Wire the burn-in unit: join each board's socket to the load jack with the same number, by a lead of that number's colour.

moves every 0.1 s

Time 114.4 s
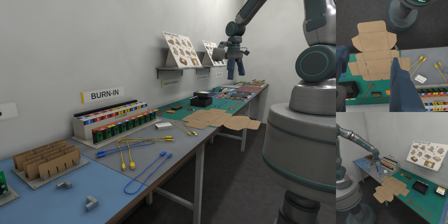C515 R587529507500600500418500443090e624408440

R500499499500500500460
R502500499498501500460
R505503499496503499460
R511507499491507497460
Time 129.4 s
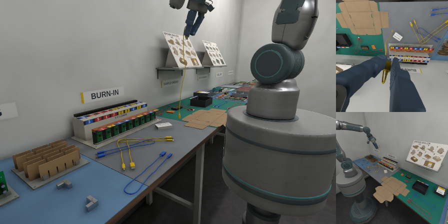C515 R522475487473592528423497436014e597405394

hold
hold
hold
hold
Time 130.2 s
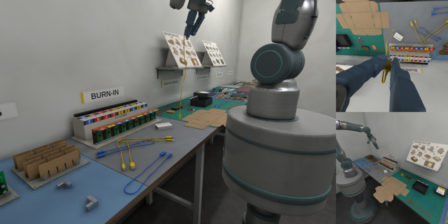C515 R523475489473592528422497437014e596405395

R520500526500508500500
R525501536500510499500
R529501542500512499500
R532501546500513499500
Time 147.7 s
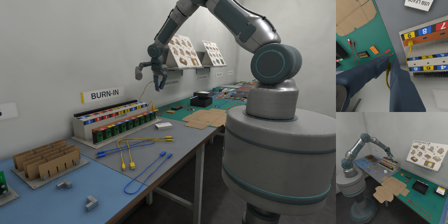C515 R480548540498592538405509472009e539436458

R442495490501508517500
R447498474500501510500
R450500461500495505500
R454502452499491502500
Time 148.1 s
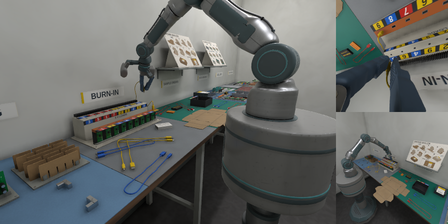C515 R458548528486591538404497471009e532439454

R456503449499490500500
R460506454499490500500
R464510463499491500500
R471516477499494500500
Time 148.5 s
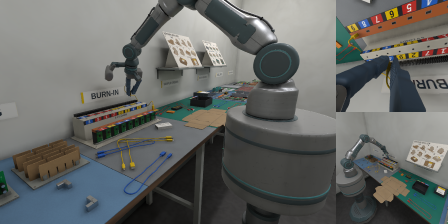C515 R441552510482592535409498459009e524441446

R477520488500496500500
R484521498
R489520503
R494516504
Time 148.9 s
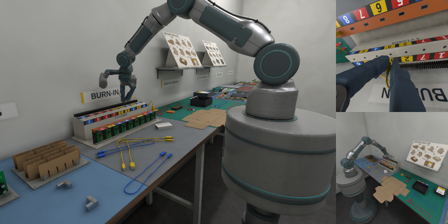C515 R434561510481592535410498457009e517449447

R497511502
R499505501
R500503500
hold
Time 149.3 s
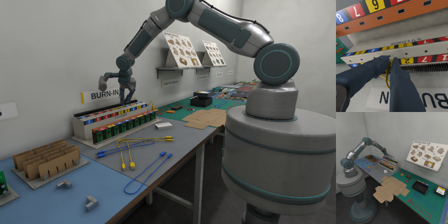C515 R434564510481592535410498457009e515452448

hold
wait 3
R502498500
hold
R502499500
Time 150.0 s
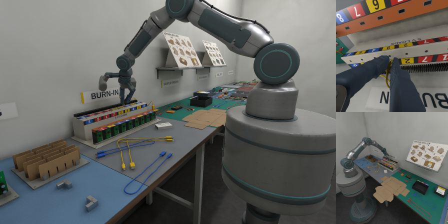C515 R434564510481592535410498457009e515452448

hold
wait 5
R502499499
R503501498
R504502497499500501500
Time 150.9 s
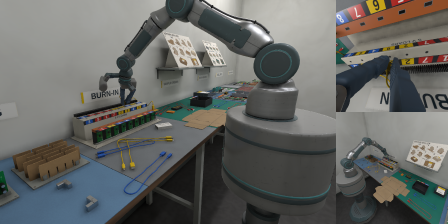C515 R434565510481592535410498457009e516452448

R503503497
R502503498
R501504500
R499504502
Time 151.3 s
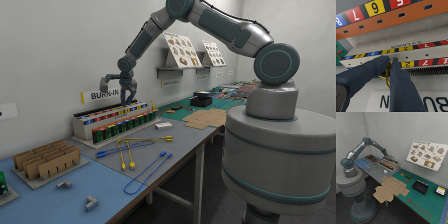C515 R435567509480592534410497457009e515452449

R499503503
R501503501
R502504499
R502505498
